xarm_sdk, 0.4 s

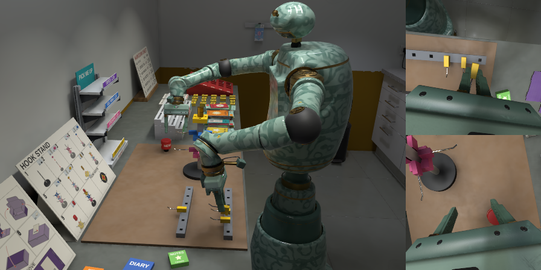R 540 -123 933, 0 43 -90, 100 1 0, 77. L 322 440 907, -21 3 -98, 15 99 0, 13. Base. Camera 327 1412 1549, 5 -92 -38, -100 -6 0
right.set_servo_cartesian([540.1, -123.1, 932.9, 179.8, -25.4, 90.8])
right.set_gripper_position(591)
left.set_servo_cartesian([322.5, 439.9, 907.4, -179.9, -12.4, 171.5])
left.set_gripper_position(98)
base.move(0.0, 0.0, 0.0)

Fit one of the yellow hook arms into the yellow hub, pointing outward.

right.set_servo_cartesian([540.4, -123.5, 932.8, 179.8, -25.4, 90.7])
left.set_servo_cartesian([334.2, 349.9, 980.0, -180.0, -5.8, 137.7])
left.set_gripper_position(3)
base.move(0.1, 0.2, 0.0)
